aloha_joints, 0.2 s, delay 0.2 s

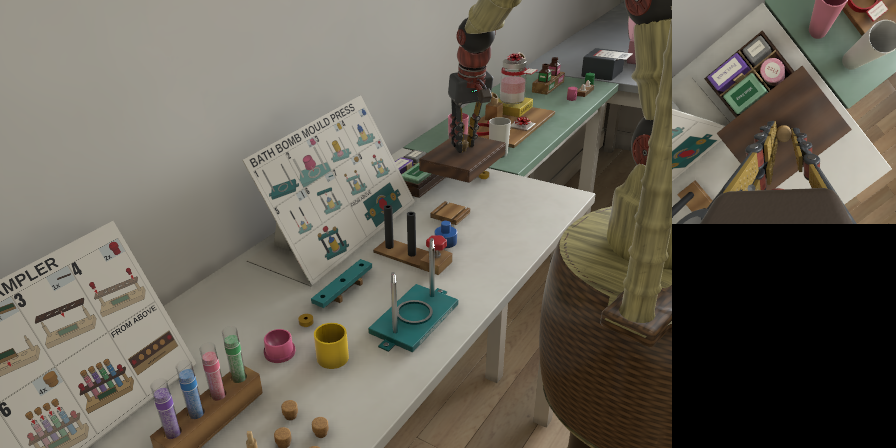R joints 21 18 34 86 -2 33 7, 617 -229 146, 15 -7 -99, -45 -90 0, 23. Torso joints 244. Base. Camera -325 990 820, 66 -55 -51, -67 -74 -8
[0.367, 0.306, 0.586, 1.501, -0.026, 0.578, 0.115, 0.18, 0.244, 0.000, 0.000, 0.000]

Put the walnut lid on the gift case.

[0.297, 0.548, 0.476, 1.218, -0.034, 0.714, 0.189, 0.10, 0.244, 0.000, 0.000, 0.000]
